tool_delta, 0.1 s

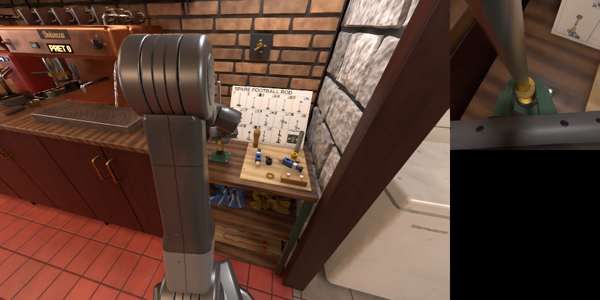R -22 431 677, -16 77 62, 97 0 26, 26. Base. Camera 530, 0 59 81, 100 0 0

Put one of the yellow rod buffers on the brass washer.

R482500520500500500474 B500500500
